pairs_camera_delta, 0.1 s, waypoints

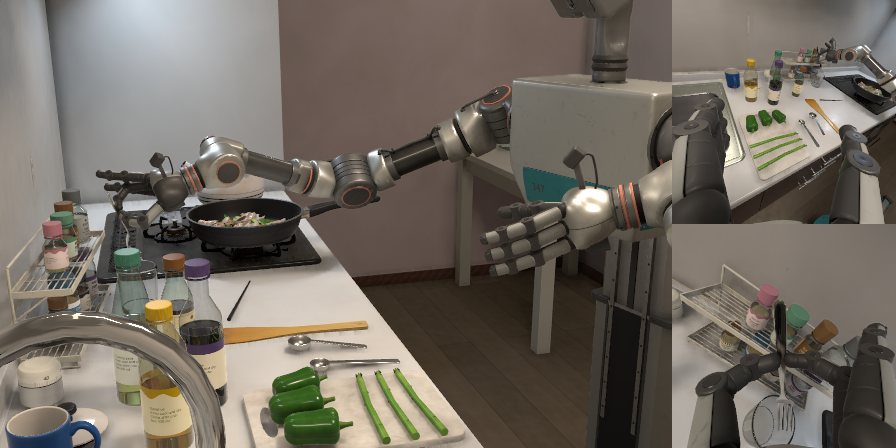R -437 -23 1541, -89 41 -18, -44 -70 56, 2, tips 0 -13 128, 23 92 138, 0 7 130, -23 94 136. L 229 11 1065, -90 20 39, 30 -37 88, 126, tips 0 76 145, 23 -74 147, 0 -74 147, -23 -74 147. Base. Camera 621, -2 -96 -27

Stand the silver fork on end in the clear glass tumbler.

R: position x=-1 y=+57 z=+17 rotation rx=+0.3 ry=+0.1 rz=-0.4 grip=-2 thumb thumb_x=+0 thumb_y=+2 thumb_z=-2 index index_x=+0 index_y=+5 index_z=-4 middle middle_x=+0 middle_y=-4 middle_z=-2 ring ring_x=+0 ring_y=+1 ring_z=-1 | L: position x=+0 y=+0 z=+0 | base forward=+0 left=+0 turn_left=+0.0
